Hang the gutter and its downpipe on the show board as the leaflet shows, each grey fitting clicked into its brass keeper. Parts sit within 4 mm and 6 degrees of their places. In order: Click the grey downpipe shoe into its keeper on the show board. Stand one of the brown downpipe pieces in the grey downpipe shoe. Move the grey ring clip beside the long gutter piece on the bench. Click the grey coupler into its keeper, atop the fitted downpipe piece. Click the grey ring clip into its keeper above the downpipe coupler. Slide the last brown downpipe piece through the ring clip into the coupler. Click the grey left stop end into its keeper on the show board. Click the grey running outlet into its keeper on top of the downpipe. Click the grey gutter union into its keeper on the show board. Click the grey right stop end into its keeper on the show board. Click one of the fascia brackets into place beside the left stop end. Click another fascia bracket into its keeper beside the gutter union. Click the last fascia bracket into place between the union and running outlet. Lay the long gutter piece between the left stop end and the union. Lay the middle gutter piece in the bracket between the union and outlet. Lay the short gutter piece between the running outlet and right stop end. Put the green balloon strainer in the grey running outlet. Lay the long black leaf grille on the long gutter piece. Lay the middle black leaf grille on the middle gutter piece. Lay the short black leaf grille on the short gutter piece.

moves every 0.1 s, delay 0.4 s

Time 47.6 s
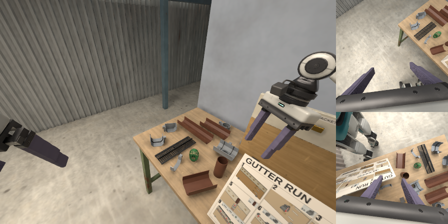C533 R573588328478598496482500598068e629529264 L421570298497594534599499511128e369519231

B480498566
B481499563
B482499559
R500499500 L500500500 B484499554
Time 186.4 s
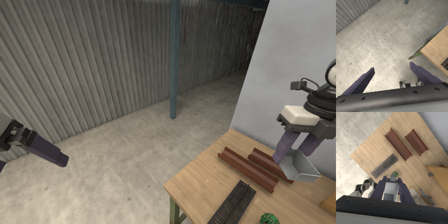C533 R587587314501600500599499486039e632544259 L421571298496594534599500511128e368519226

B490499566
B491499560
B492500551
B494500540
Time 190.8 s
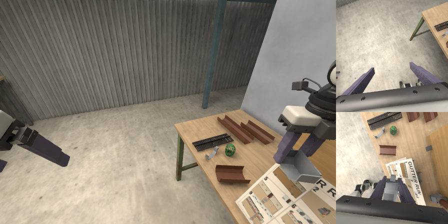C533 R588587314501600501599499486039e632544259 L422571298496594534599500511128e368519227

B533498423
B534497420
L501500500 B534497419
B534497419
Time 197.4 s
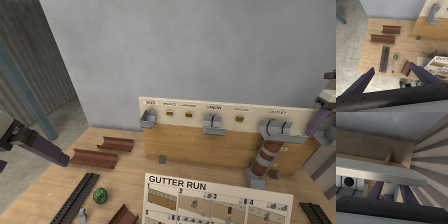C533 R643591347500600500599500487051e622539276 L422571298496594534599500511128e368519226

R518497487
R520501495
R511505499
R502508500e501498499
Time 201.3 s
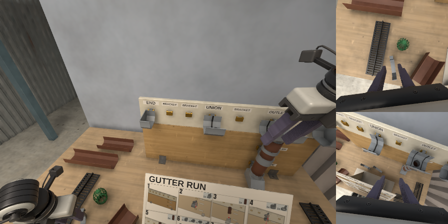C533 R571570317497595531600500508051e632536259 L416647298496598520599500517042e369545242

hold
hold
L500510504
L500520508
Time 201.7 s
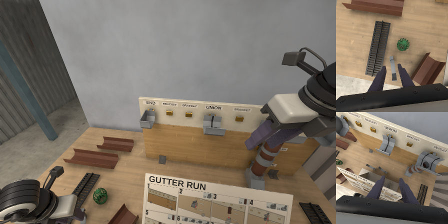C533 R561570313497594534599500511051e628534265 L416647298496598520598500517042e369545242

L500526508
L499527507
L499525506
L499521505
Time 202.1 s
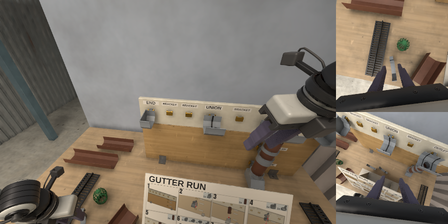C533 R560570313496594534599500511051e628534266 L416649299496598520598500517042e369546243

L499514503
L500507501500500500460e503502505
Re501497497 L501504500500500499460e502499503
L500502501500500499460
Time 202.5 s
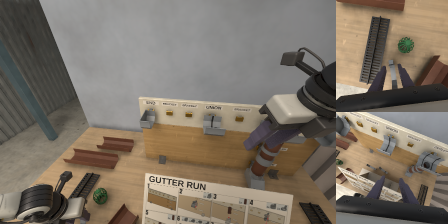C533 R560570313496594534599500511051e628534266 L416660302496598520598500517042e372551249

hold
hold
L500500500500500501475
hold
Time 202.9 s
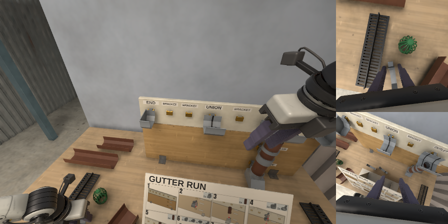C533 R560570313496594534599500511051e628534265 L416664303497598520599500517042e373552251

hold
hold
hold
hold
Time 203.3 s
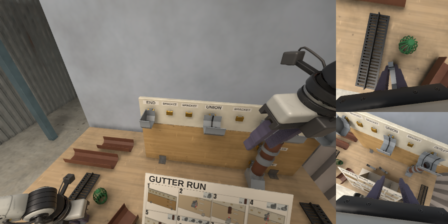C533 R560570313496594534599500511051e628533265 L416665303496598520598500517019e374552251

L500486500
L499470500
L498455499500498500500
L497446497500496500500
L494442496500495500500
L491441495499493500500
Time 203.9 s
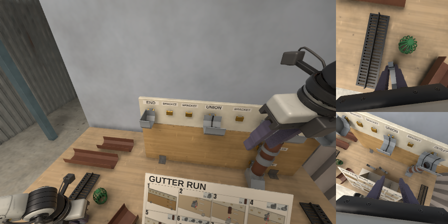C533 R560570313496594534599500511051e628533265 L416662303496598520598500517019e373551250

L488441493499490500500
L487442492499488500500e494485476
L485442491499486500500e496486479
L484443490499485500500
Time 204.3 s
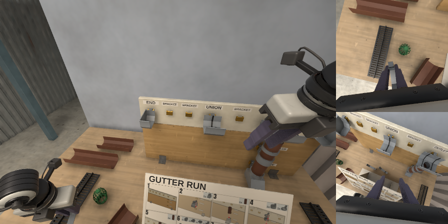C533 R560570313496594534599500511051e628533265 L414640302495598521597500522019e368542241

L485448491500486500500
L486454492500488500500
L489462494500490500500
L491470495500492501500
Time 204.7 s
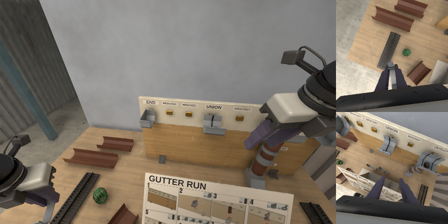C533 R560569313496594534599500511051e628533265 L409613298492598519592500539019e365536229

L494480497500494501500
L497489499
L498495500500499500500
hold
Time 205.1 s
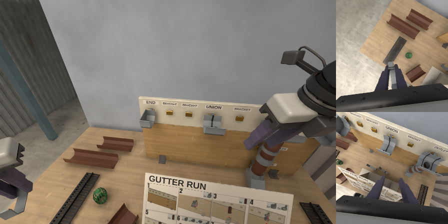C533 R560570313496594534599500511051e628533265 L403593295490598518584499555019e364534223

hold
hold
B499500498
B499500490
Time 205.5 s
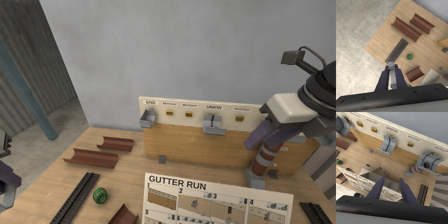C533 R560570313496594534599500511051e628533265 L401587294488598517580499559019e364533223

B498500478
B496500467
R501500500 L501499501 B494500457
R501500499 L501499500 B494500448
L501500500 B493501440
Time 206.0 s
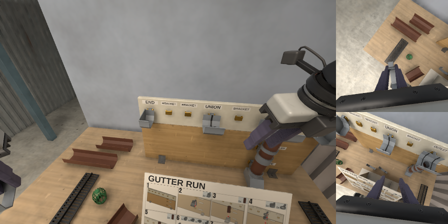C533 R560570313496594534599500511051e628533265 L401587294488598518580499559019e365534223

B492501434
R501500499 B491500429
L501499500 B491500425
B491501423
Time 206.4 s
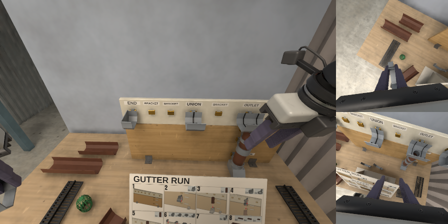C533 R560570313496594534599500511051e628533265 L401587294488598517580499559019e365533223

B491501423
B492501426
B492501429
B492500434
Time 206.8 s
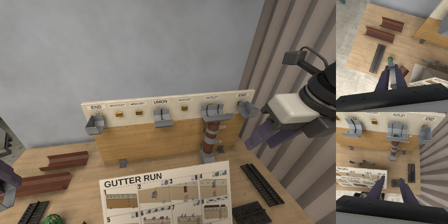C533 R561570313496594534599500511051e629533265 L401587294488598517580499560019e365533224

B493500441
R500500500 B494500449
R499500501 L499500500 B495500458
B496500468
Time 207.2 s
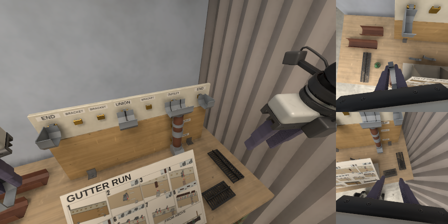C533 R561570313496594534599500511051e629533265 L401587294488598517580500560019e365533224

R499500500 L499500499 B497500478
B499500489
R499500501 L499500499
R499500501
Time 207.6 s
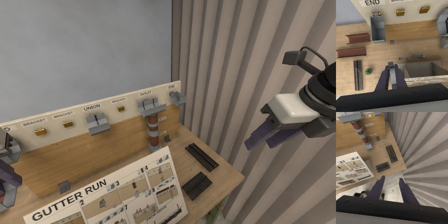C533 R561570313496594534599500511051e629533265 L401587294488598517580500560019e365533224

hold
hold
hold
hold
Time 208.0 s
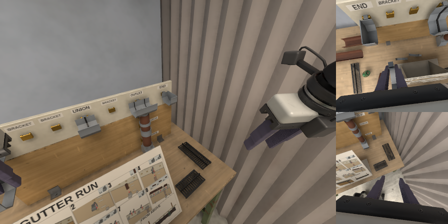C533 R560570313496594534599500511051e628533265 L401587294488598517580499560019e364534223

L494495512
L487489526
L481484539
L477481547500499501500
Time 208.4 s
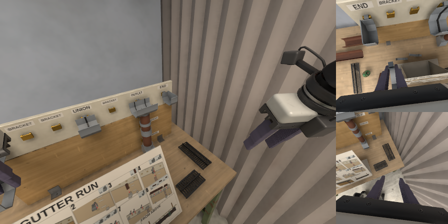C533 R560570313496594534599500511051e628533265 L401587294488598517580499560019e364534223

L476483548500499501500
L477489546e512487529
L480500537e510491522
L484509527
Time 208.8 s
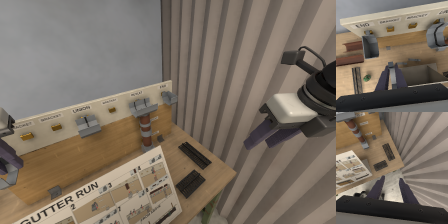C533 R560570313496594534599500511051e628533265 L395581307488598516580499560019e366530229

L489511516
L494508507
L498504503
L499502501
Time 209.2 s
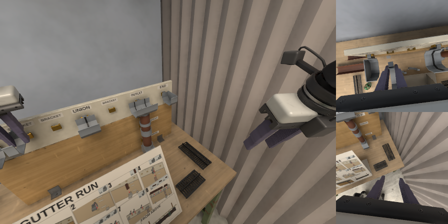C533 R560570313496594534599500511051e628533265 L386578323488598516580500560019e371525242

hold
hold
L500500500
hold
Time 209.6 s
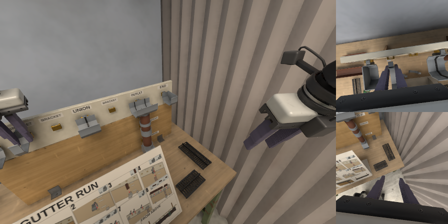C533 R560570313496594534599500511051e628533265 L383582328487598517580500560019e372526245

hold
L497502504
L494504508499499499500
L494505508
L497505505
L499507502
L499508501
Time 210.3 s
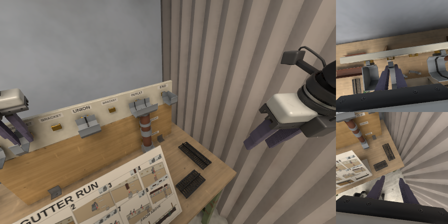C533 R560570313496594534599500511051e628533265 L382582329487598517580500560019e372526245

L499510500
L499510500
L500509500
L500507500
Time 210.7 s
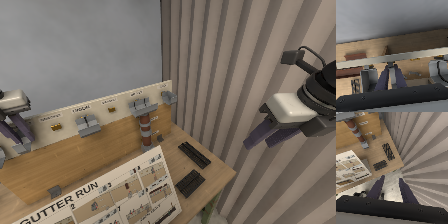C533 R560570313496594534599500511051e628533266 L381585331488598516579500561019e373527247

L500504500
hold
hold
L500501500500500500513
